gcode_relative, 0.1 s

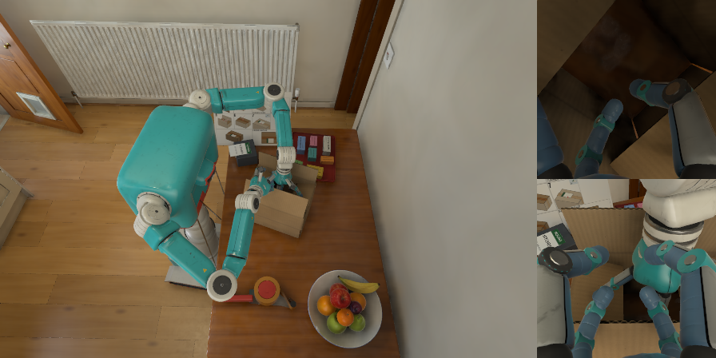R 373 51 1068, 19 89 -42, 64 -43 -64, 43, tips 0 -29 123, 29 0 123, 0 27 123, -27 0 123. L 427 74 929, -4 -21 -98, -18 -96 22, 14, tips 0 13 123, 97 0 107, 0 -14 123, -98 0 107. Base. Camera 491 -665 2129, -9 55 -83, 98 17 1

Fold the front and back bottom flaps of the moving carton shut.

T1 G91 G1 X-0.6 Y0.4 Z-1.6 A0.0 B0.0 C0.0 S45.7
T1 M100 (middle) 0.0 1.3 -0.7
T2 G91 G1 X0.4 Y0.3 Z6.1 A0.0 B0.0 C0.0 S14.3
T2 M100 (thumb) 0.0 1.6 1.4
T2 M100 (index) -1.1 0.0 1.1
